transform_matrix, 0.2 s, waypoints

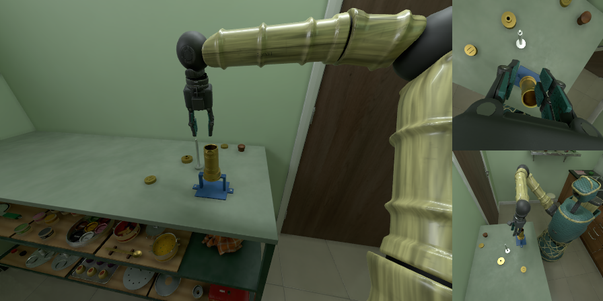R 649 -114 238, 23 -7 -97, -28 -96 0, 42. Base. Head -19 28. Camera 137 -29 421, 84 -28 -47, -32 -95 0
matrix: 0.932 -0.277 0.234 0.649 -0.269 -0.961 -0.066 -0.114 0.243 -0.001 -0.970 0.238; gripper: 0.042
base: 0.000 0.000 0.000
head: -0.327 0.488

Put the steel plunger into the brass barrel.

matrix: 0.921 -0.157 0.357 0.677 -0.149 -0.988 -0.051 -0.107 0.360 -0.006 -0.933 0.220
head: -0.325 0.488
